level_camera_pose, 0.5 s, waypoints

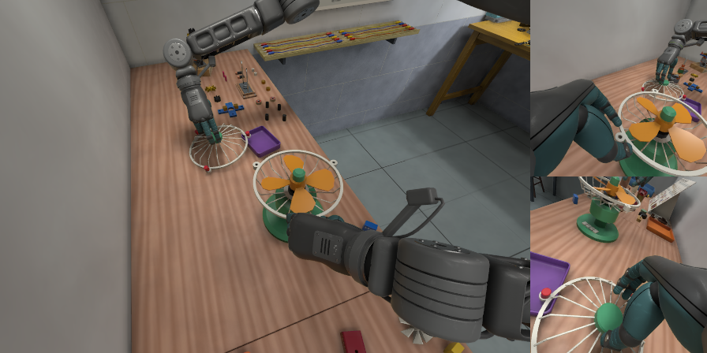R -165 481 584, 13 99 4, 29 0 -96, 60, tips 15 7 124, 24 82 126, 6 82 126, -10 41 60. L 76 385 223, 9 76 64, 99 0 -15, 17, tips 16 -24 125, 15 -69 126, 7 -44 74, -10 -40 66. Base. Camera 560, -1 76 64, 100 1 0
R459620396513599504529500404060t500500500i500500500m500500500r500500500 L519596306509576564599500485017t500500500i500500500m500500500r500500500 B500500500

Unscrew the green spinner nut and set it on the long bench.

R471605384511599500488501401055t500505500i500501500m501500500r500499505 L519596306510577563599500485017r500501500
